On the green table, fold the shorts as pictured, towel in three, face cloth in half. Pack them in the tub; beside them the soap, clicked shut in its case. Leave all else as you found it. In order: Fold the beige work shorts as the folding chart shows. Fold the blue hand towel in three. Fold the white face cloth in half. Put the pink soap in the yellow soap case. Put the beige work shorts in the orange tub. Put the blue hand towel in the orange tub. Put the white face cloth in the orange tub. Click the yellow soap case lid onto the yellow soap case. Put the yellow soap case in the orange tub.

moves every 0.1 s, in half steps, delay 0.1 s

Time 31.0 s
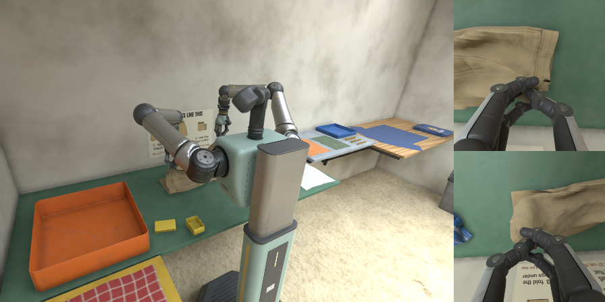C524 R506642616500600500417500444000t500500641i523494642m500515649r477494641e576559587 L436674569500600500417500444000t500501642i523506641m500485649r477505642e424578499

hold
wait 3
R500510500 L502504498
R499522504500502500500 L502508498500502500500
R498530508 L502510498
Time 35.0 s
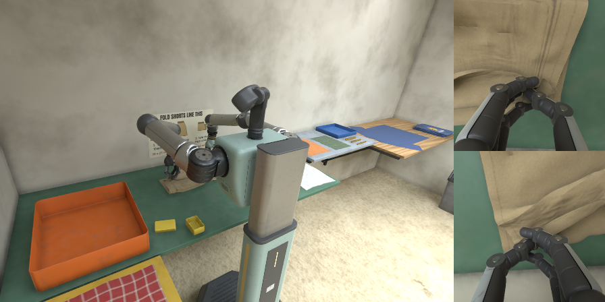C524 R490696646500600500416500445000t500500641i523494642m500515649r477494641e541604591 L433696574500600500416500445000t500501642i523506641m500485649r477505642e424591507

hold
R511484488 L504490493
R517466477 L509482488
R520452472 L512476482
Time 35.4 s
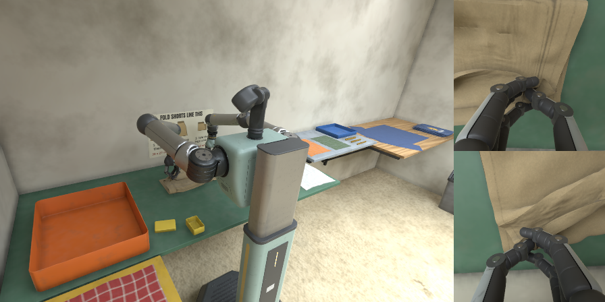C524 R490695645500600500416500445000t500500641i523494642m500515649r477494641e543603592 L433696573500600500416500445000t500501642i523506641m500485649r477505642e424591506

R522448466 L514476481
R522446464 L514474481
R524444462 L515474479e500480490
R527442459e542454505 L515472477
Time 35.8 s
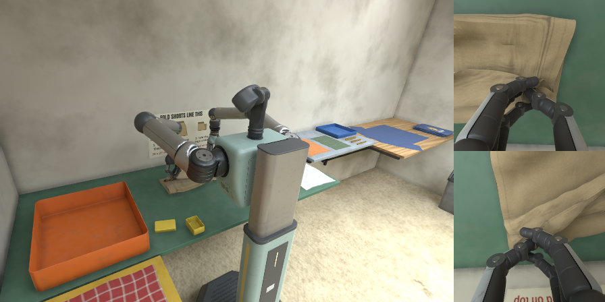C524 R494684639500600501416500445000t500500641i523494642m500515649r477494641e554592597 L436691570500600500416500445000t500501642i523506641m500485649r477505642e423588503

R530438453e541444499 L518470473m500523491
R531438449e542444495 L518470471
R532438447e543446491 L519472469
R535440444e543448489 L521472470t500485491
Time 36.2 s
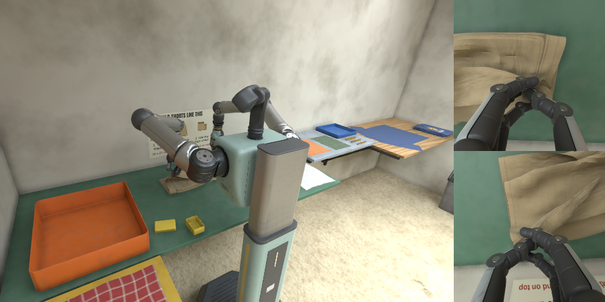C524 R500671629500600501416500445000t500500641i523494642m500515649r477494641e566581597 L440685564500600500416500445000t500501641i523506641m500485649r477505642e421583499

R537442442e544452487 L523474468
R537444441e543450483 L524474466
R538448439e543456483 L522476464
R540452437e544466485 L522478464
